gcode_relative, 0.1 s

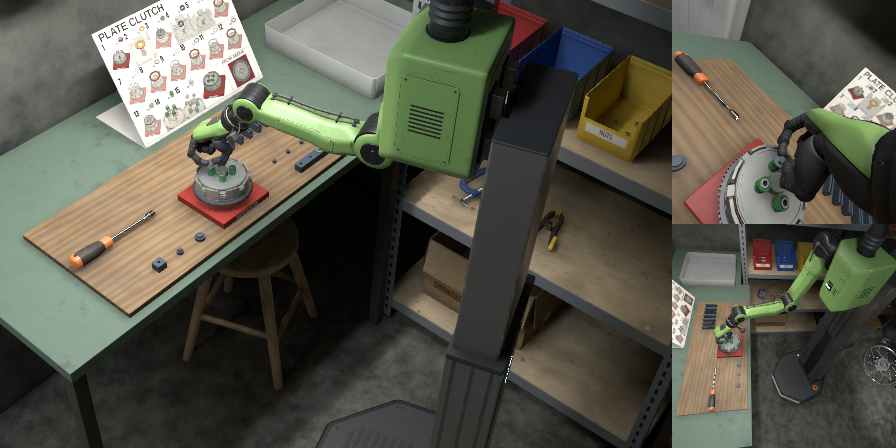R 586 -174 964, 0 0 -100, 100 -6 0, 0, tips 11 37 107, 25 53 109, 7 45 70, -10 42 62. Base. Camera -223 1238 2317, 24 -68 -69, -93 -37 4

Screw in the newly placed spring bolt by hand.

G91 G1 X0.0 Y0.0 Z0.0 A0.0 B0.0 C0.0 S0.6
